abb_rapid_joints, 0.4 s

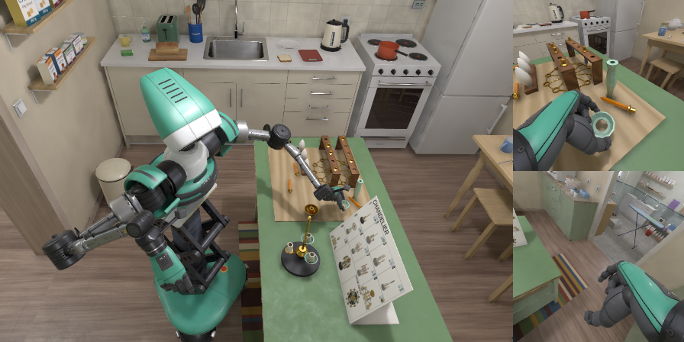R joints 117 112 -75 135 88 -89 55, 329 -397 379, 12 22 -97, 87 -49 -1, 42, tips 15 8 124, 15 86 125, 6 44 75, -10 40 66, -21 39 59. L joints 72 50 -89 76 32 -83 158, 598 439 60, 53 16 -84, 29 -96 0, 33, tips 15 -13 125, 15 -78 126, 6 -44 73, -10 -41 65, -21 -39 59. Torso joints 290. Base. Camera 721 -753 1278, -33 66 -68, 87 48 4
T_ROB_R: MoveAbsJ [117.3,112.4,-74.8,134.9,88.3,-89.2,55.5], vmax, fine, tool0;
T_ROB_R: g_MoveTo 42.0;
T_ROB_R: Set_thumb [15.0,7.7,124.3];
T_ROB_R: Set_index [15.0,85.7,125.3];
T_ROB_R: Set_middle [6.4,43.6,74.5];
T_ROB_R: Set_ring [-9.8,40.1,65.9];
T_ROB_R: Set_little [-21.4,39.0,59.4];
T_ROB_L: MoveAbsJ [71.6,49.5,-88.8,75.8,31.5,-83.3,157.7], vmax, fine, tool0;
T_ROB_L: g_MoveTo 33.1;
T_ROB_L: Set_thumb [14.9,-12.8,124.8];
T_ROB_L: Set_index [15.2,-78.4,125.9];
T_ROB_L: Set_middle [6.2,-43.5,72.8];
T_ROB_L: Set_ring [-9.7,-40.8,65.1];
T_ROB_L: Set_little [-21.4,-38.9,59.0];
Set_torso [289.9];
Set_base [0.0,0.0,0.0];

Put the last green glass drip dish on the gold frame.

T_ROB_R: MoveAbsJ [117.2,112.5,-75.0,134.9,88.1,-89.0,55.4], vmax, fine, tool0;
T_ROB_R: g_MoveTo 42.2;
T_ROB_R: Set_thumb [15.4,7.8,124.8];
T_ROB_R: Set_middle [6.5,43.6,74.6];
T_ROB_R: Set_ring [-9.8,40.2,66.1];
T_ROB_R: Set_little [-21.2,39.0,59.4];
T_ROB_L: MoveAbsJ [71.1,58.3,-89.1,99.9,28.8,-89.8,159.6], vmax, fine, tool0;
T_ROB_L: g_MoveTo 31.2;
T_ROB_L: Set_thumb [15.0,-14.5,124.7];
T_ROB_L: Set_index [15.3,-77.1,125.9];
T_ROB_L: Set_middle [6.2,-43.5,72.6];
T_ROB_L: Set_ring [-9.8,-40.9,64.7];
T_ROB_L: Set_little [-21.2,-38.9,59.1];
Set_torso [290.9];
